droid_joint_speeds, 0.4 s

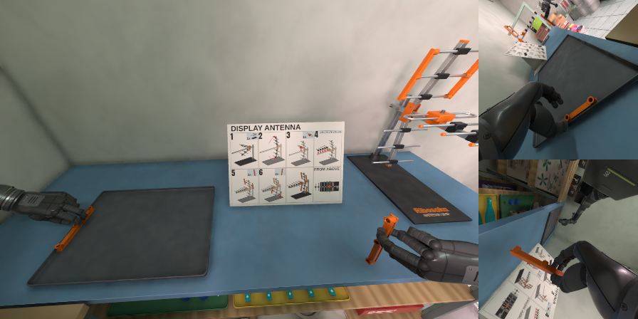R joints -3 49 30 125 116 -70 -123, 396 -268 162, 85 42 -33, -44 90 0, 8, tips 15 35 124, 24 58 126, 7 58 125, -10 42 56, -22 41 51. L joints 48 80 -41 49 132 -95 -116, 391 602 45, 24 -13 -96, -19 96 -18, 34, tips 14 -22 124, 24 -71 125, 7 -71 125, -10 -40 66, -22 -39 60. Torso joints 213. Base. Head 9 29. Camera 143 15 516, 80 13 -58, 15 -99 -2

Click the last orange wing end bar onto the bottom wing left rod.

[0.00, 0.00, 0.00, 0.00, 0.00, 0.00, 0.00, 1.00, 0.000, 0.000, 0.000, 0.000, 0.000, 0.000, 0.000, 0.000, 0.000, 0.000, 0.000, 0.000, 0.000, 0.000, 0.000, -0.01, 0.01, -0.11, 0.06, 0.08, 0.09, -0.03, 0.65, 0.000, 0.000, 0.000, 0.000, 0.000, 0.000, 0.000, 0.000, 0.000, 0.000, 0.000, 0.000, 0.000, 0.000, 0.000, -0.001, 0.000, 0.000, 0.000, 0.00, 0.00]
